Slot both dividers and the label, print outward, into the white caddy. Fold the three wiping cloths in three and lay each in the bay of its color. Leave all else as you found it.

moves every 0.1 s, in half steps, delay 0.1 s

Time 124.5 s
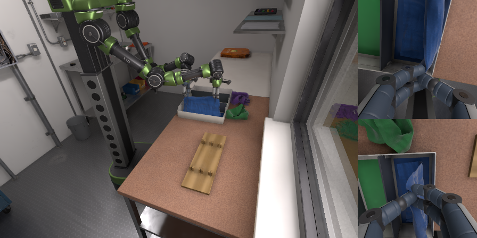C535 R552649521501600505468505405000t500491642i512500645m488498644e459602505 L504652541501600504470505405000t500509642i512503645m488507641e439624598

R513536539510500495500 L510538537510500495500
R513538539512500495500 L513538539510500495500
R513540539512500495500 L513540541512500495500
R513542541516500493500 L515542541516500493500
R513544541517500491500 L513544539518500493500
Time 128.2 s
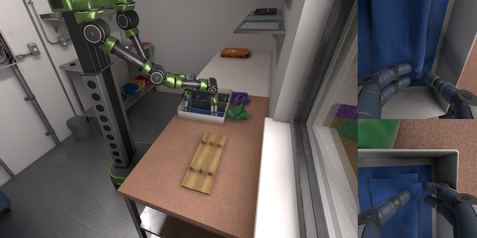C535 R552685520506596473469476408020t500481645i512519647m488518647e460601513 L503685540489595472472470409019t500518645i512482646m488482646e435627606

R498472502504500502500 L500472502504500498500
R498446502508502501500 L500444504510500495500
R496424502512502503500t500497500i500502500m500503500 L503424508516498493500t500504500i500497500m500497500
R486412497516502501500 L511408521520494493500
R471412488514502501500i500502500 L522410537520488493500
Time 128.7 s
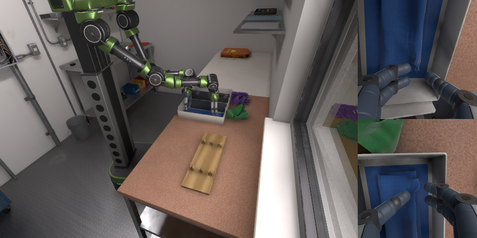C535 R552676521505597478469480407023t500479645i512519647m488519647e458603512 L504676541492597478472476407022t500520645i512481646m488481646e434627605

R448430469508502499500 L540426560516480495500
R427450455502502498500 L553448579514474497500
R406472442496500494500 L564468596510468499500
R393486433494500492500 L571480604508464499500
R387492427492500493500 L575486609508460499500
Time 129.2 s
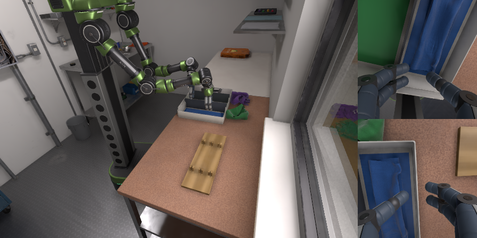C535 R539663513507598482468485407026t500478645i512521647m488521647e445615508 L514663556497599487488487402026t500522645i512479646m488479646e437627607

R385494425490502493500 L577486611508460499500
R387494425490502493500 L577486611508460499500
R387496427490502493500 L577486609508460499500
R387494425490500493500 L577488609508460499500
R387494427488500493500 L577488609508460499500
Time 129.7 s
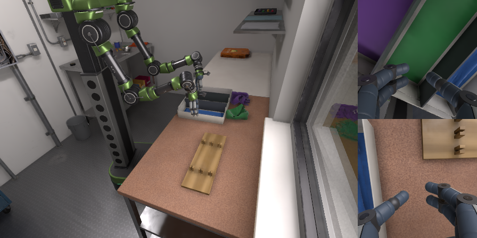C535 R515662497514596475466481408026t500478645i512521647m488521647e421627505 L532660580500600492518492402026t500522645i512479646m488479646e444625612

R387494427488500493500 L577488611508460499500
R387494427490500493500 L577486611508460499500
R387494427490500493500 L577486609506460502500
R387494427490500493500 L577486609506462502500
R387496427488500493500 L577486609506462502500
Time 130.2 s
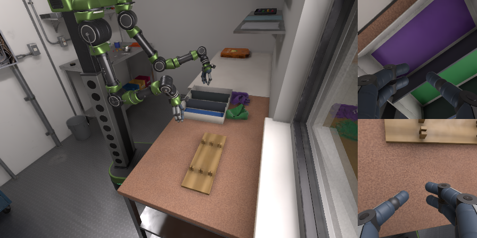C535 R491661480520593468465476409026t500478645i512521647m488521647e397631506 L549658604500600497546497411026t500522645i512479646m488479646e454620618

R387494427487500491500 L575486609508462501500
R387494427490500493500 L571486600506464502500
R387494427490500493500 L562488588506468502500
R389494425490500493500 L544490565504476502500
R389496425488500493500 L529494544504484500500
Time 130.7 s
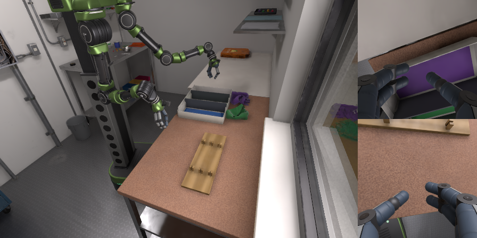C535 R467659464526589461464472411026t500478645i512521647m488521647e379631516 L564655626498600501568502427026t500522645i512479646m488479646e467610626

R389494425488500493500 L514496523
R389496427490500493500
R397494432490500495500
R410496442492500495500 L498498498500500500500
R433498456492500497500
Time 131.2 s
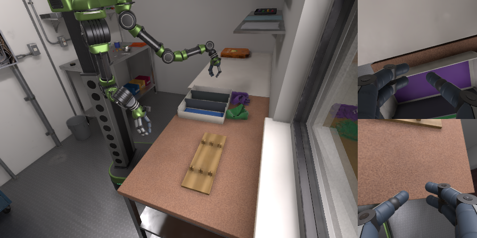C535 R444658449531584455462467413026t500478645i512521647m488521647e377628530 L567655630498600502572502430026t500522645i512479646m488479646e471607628

R454500469
R475500482
hold
hold
hold
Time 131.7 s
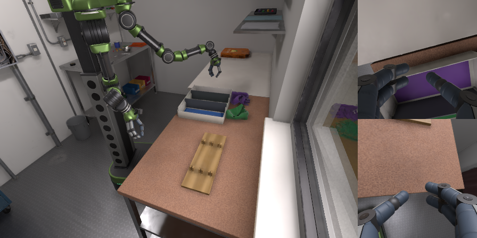C535 R436658444533582453462466414026t500478645i512521647m488521647e382628533 L567655630498600502572503430026t500522645i512479646m488479646e471607628

hold
hold
hold
R498500498 L498498498
hold
R498502498
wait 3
B500500499
B504500491
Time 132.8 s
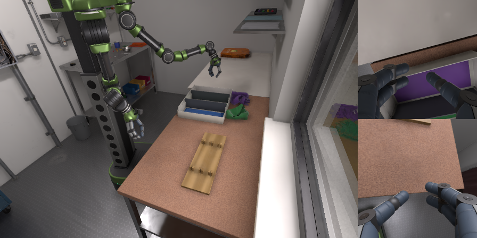C535 R436658444532582453462465414026t500478645i512521647m488521647e382628533 L567655630498600502572503430026t500522645i512479646m488479646e471607627

B510501477
R500500498 B517501460
B523501446
B529501436
B532501429
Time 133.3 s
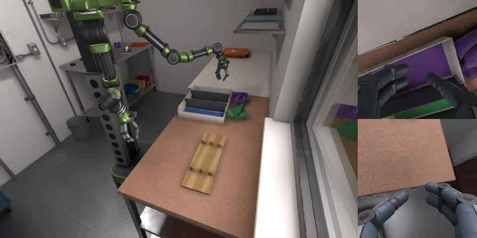C535 R428658437526582449452465420026t500478645i512521647m488521647e384628532 L581655606498600502562502422026t500522645i512479646m488479646e483607617

B532501427
B530500429
B527500436
B523500446
B516501461
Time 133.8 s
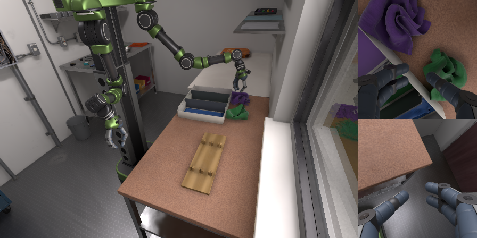C535 R411658425513582444433465434026t500478645i512521647m488521647e392628529 L600655552498600502541503409026t500522645i512479646m488479646e508607587

B509501477
hold
L496496504
hold
hold
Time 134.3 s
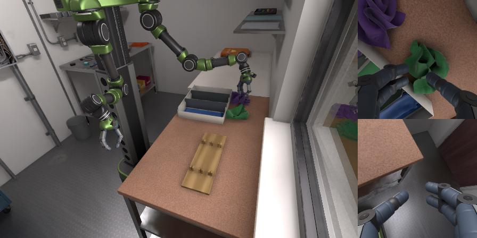C535 R405658424510582443430465438026t500478645i512521647m488521647e394628528 L602655539499600502536503407026t500522645i512479646m488479646e513607577

hold
L502520498
L502542498
L504572500
L504588498
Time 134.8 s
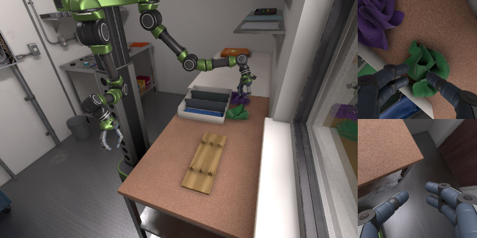C535 R406658424510582443430465438026t500478645i512521647m488521647e393628528 L603660539499600502536503407026t500522645i512479646m488479646e514607577

L504588500500498498500
L502578500
L498562500
L492548503
L490532503
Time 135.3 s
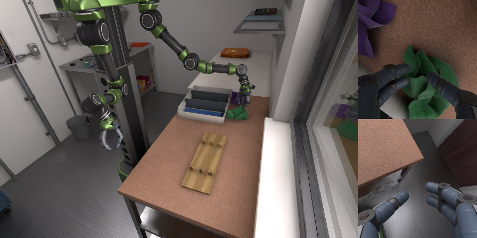C535 R406658424510582443430465438026t500478645i512521647m488521647e393628528 L604677538499600502537503407026t500522645i512479646m488479646e516605576

L490520505
L492508503
L494502502
hold
Lt500497500i500503500m500504500
